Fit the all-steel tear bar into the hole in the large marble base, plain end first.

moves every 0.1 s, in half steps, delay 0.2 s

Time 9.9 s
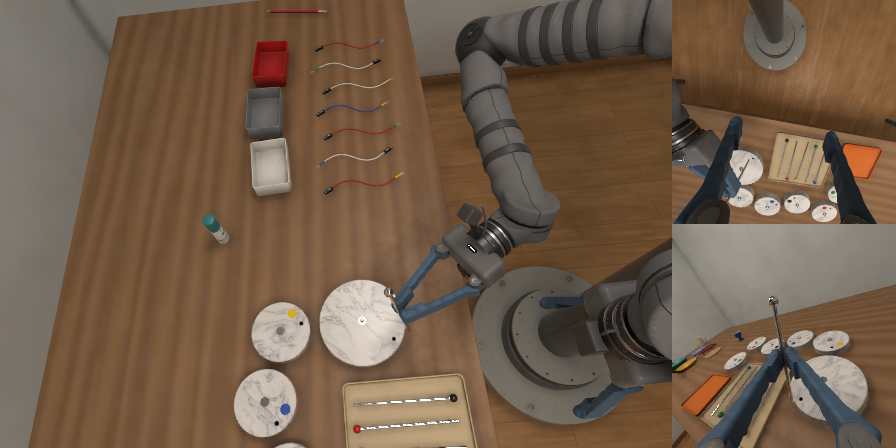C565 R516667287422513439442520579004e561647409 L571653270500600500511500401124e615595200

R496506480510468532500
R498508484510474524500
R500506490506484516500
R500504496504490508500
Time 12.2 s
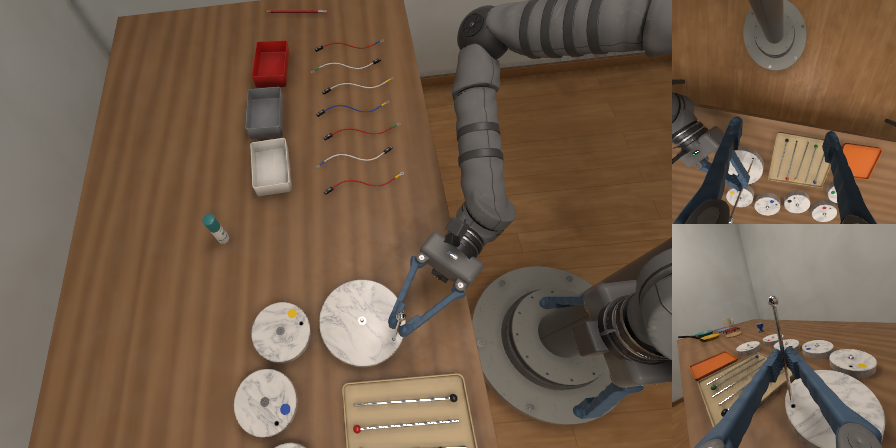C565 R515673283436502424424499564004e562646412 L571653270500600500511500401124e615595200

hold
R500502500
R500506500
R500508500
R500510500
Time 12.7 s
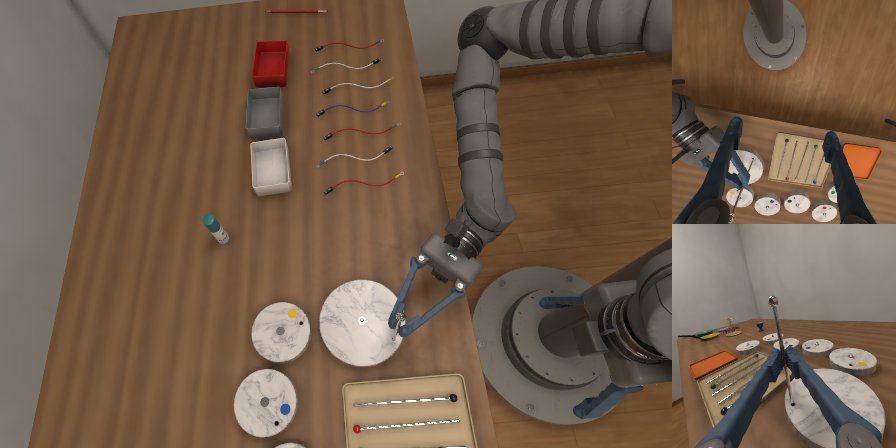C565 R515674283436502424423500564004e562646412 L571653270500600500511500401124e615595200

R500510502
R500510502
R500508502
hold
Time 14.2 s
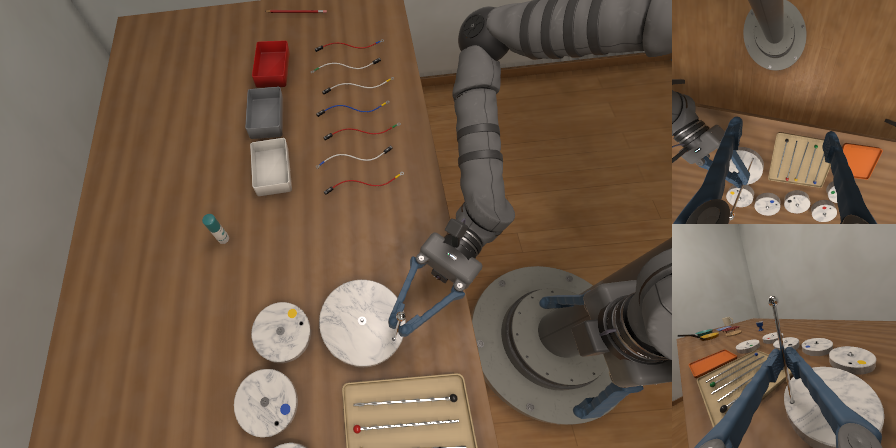C565 R515675283436502424423500564004e562646412 L571653270500600500511500401124e615595200

R500502500
R500504500
R500508500
R500508500
hold
R500504500
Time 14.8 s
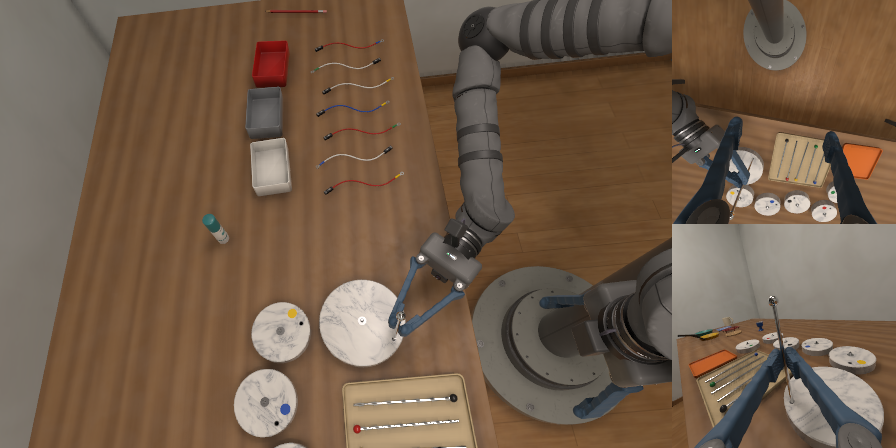C565 R515675283436502423423500564004e563646412 L571653270500600500511500401124e615595200

hold
hold
hold
R500508500
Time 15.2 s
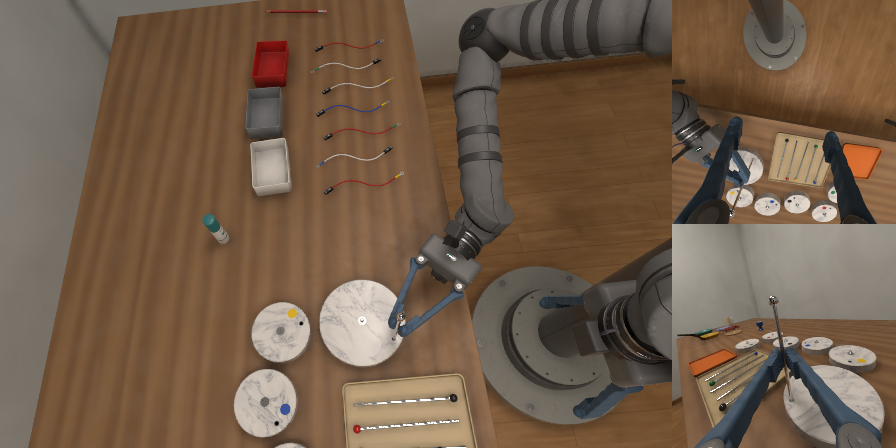C565 R515676283436502424423500564004e563647412 L571653270500600500511500401124e615595200

R500514500
R500520500
R500518500
R500516500
R500512500
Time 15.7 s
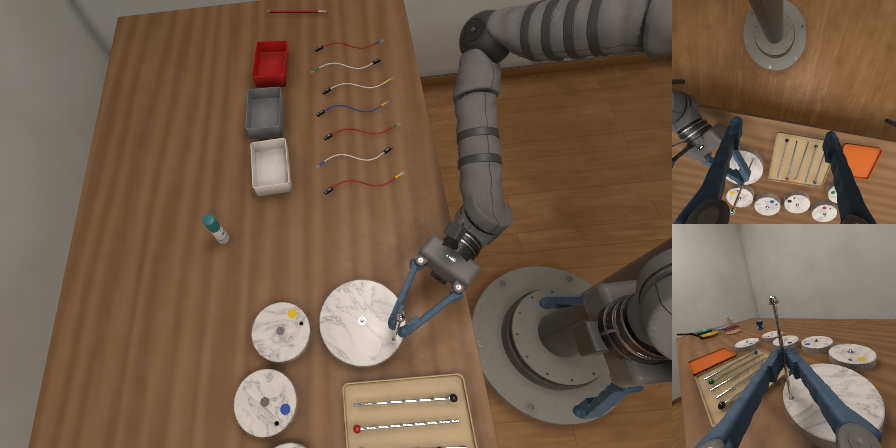C565 R515678283436502423423499564004e563647411 L571653270500600500511500401124e615595200

hold
hold
hold
R500502500502500500538
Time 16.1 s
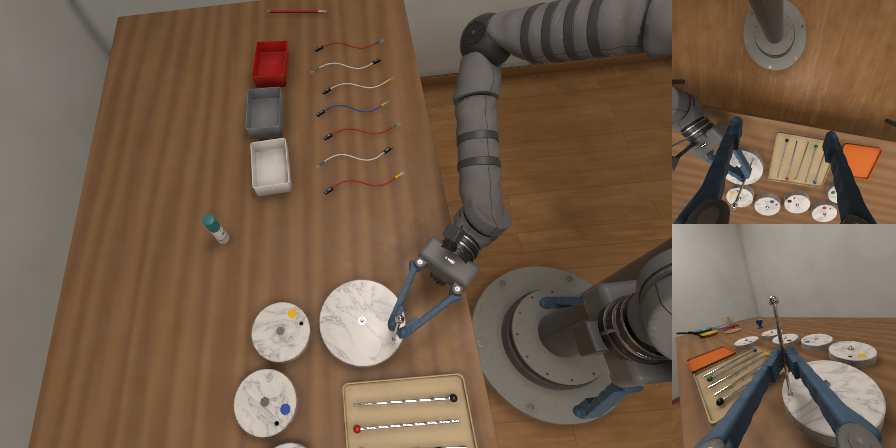C565 R515680283436502423423499564004e564648411 L571653270500600500511500401124e615595200

hold
hold
hold
hold
hold
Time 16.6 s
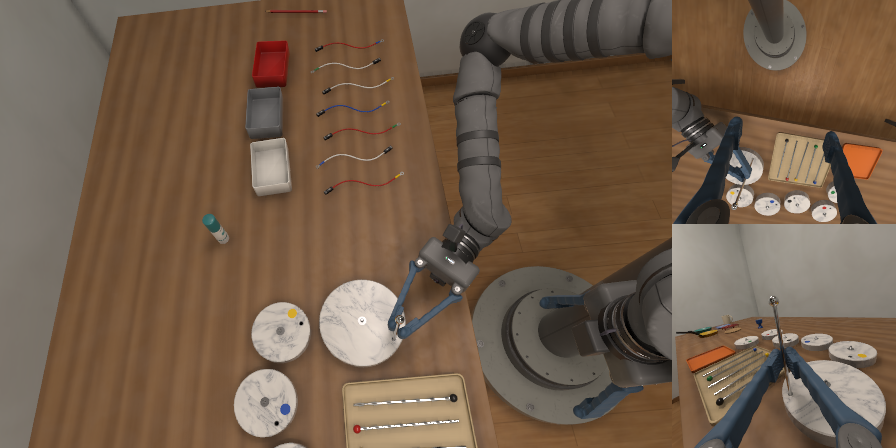C565 R515680283436502424423499564019e563648411 L571653270500600500511500401124e615595200

R500500500
hold
R502500502
R516496518
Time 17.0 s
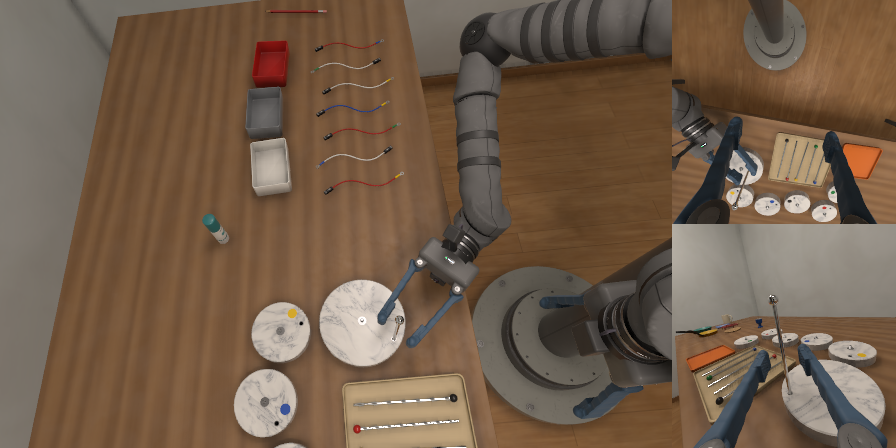C565 R515680283436503424423499564044e563648411 L571653270500600500511500401124e615595200

R532490538
R553476563
R565462579
R567450581
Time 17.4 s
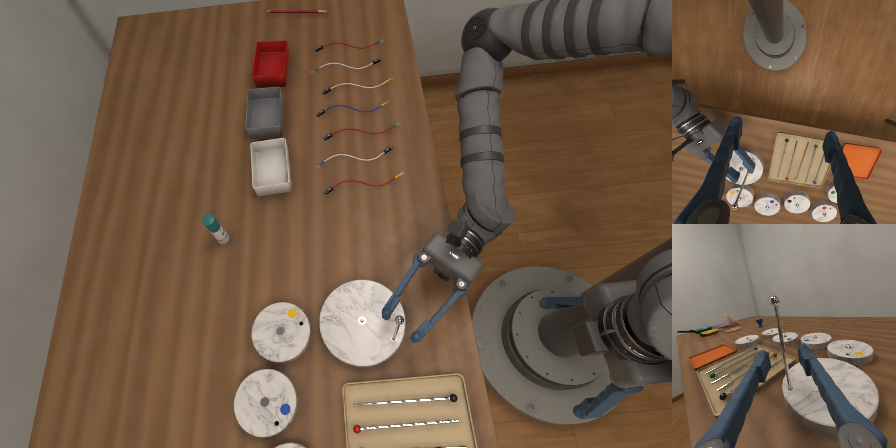C565 R519679288436503424424499564044e565646415 L571653270500600500511500401124e615595200

R559444571498500500500
R541456548
R522472526
hold
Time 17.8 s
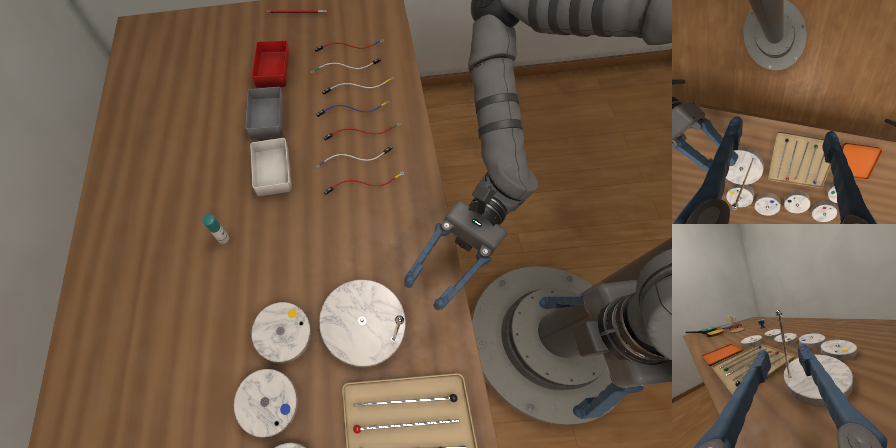C565 R528672298436503424424499564044e568639424 L571653270500600500511500401124e615595200

hold
R500498500
hold
hold
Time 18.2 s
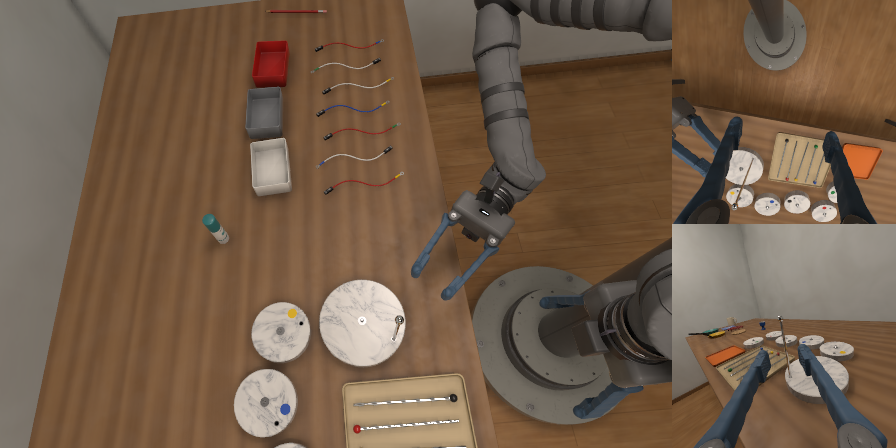C565 R530670300436502424424499564044e569635427 L571653270500600500511500401124e615595200

hold
hold
hold
hold
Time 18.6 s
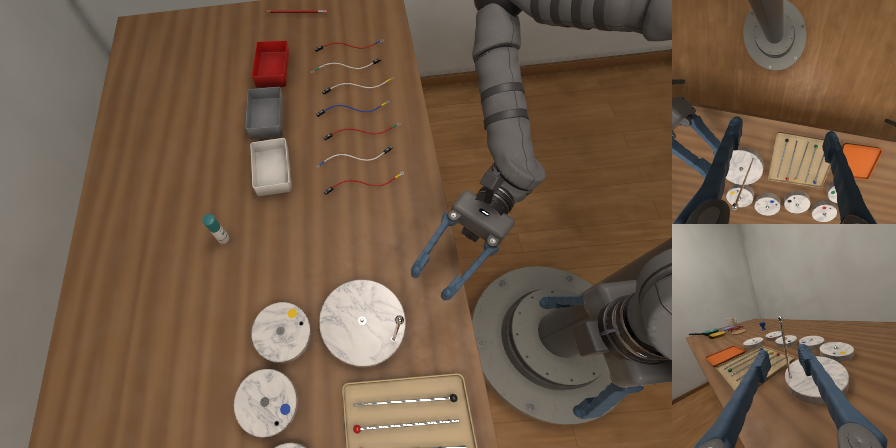C565 R530670300436502424424499564044e569635427 L571653270500600500511500401124e615595200

hold
hold
hold
hold
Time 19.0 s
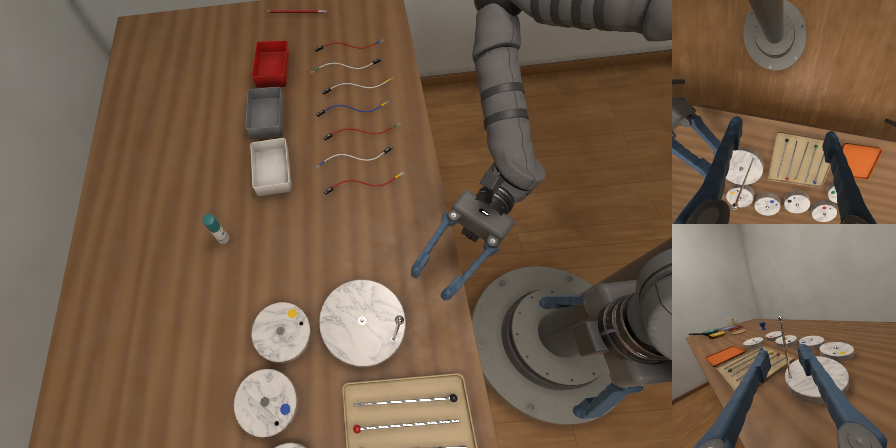C565 R530670300436502424424499564044e569635427 L571653270500600500511500401124e615595200

done
